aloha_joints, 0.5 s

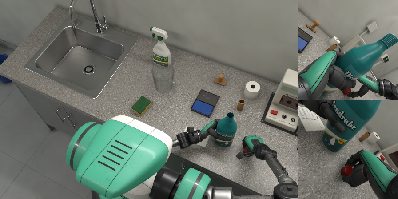R joints -61 113 23 103 112 -12 -23, 444 -320 20, -1 0 -100, 82 57 0, 27, tips 15 23 124, 21 65 125, 4 65 126, -12 59 122, -28 60 109. L joints 12 -2 -45 83 -11 -1 106, 454 -219 110, 14 -99 0, -99 -14 -1, 56, tips 15 -10 124, 21 -81 125, 4 -81 125, -12 -83 121, -28 -95 107. Torso joints 382. Camera -247 -284 1464, 43 31 -85, 47 -88 -8
[0.205, -0.032, -0.793, 1.443, -0.185, -0.017, 1.855, 0.58, 0.015, -0.010, 0.124, 0.021, -0.081, 0.125, 0.004, -0.081, 0.125, -0.012, -0.083, 0.121, -0.028, -0.095, 0.107, -1.061, 1.977, 0.403, 1.799, 1.947, -0.214, -0.399, 0.28, 0.015, 0.023, 0.124, 0.021, 0.065, 0.125, 0.004, 0.065, 0.126, -0.012, 0.059, 0.122, -0.028, 0.060, 0.109, 0.382]

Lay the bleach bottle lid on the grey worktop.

[0.169, 0.077, -0.761, 1.686, -0.159, -0.191, 1.858, 0.43, 0.017, -0.053, 0.113, 0.020, -0.057, 0.121, 0.004, -0.068, 0.122, -0.012, -0.075, 0.121, -0.028, -0.095, 0.107, -1.059, 1.977, 0.399, 1.801, 1.944, -0.213, -0.397, 0.35, 0.015, 0.019, 0.125, 0.022, 0.068, 0.126, 0.003, 0.068, 0.126, -0.012, 0.062, 0.122, -0.028, 0.064, 0.109, 0.382]
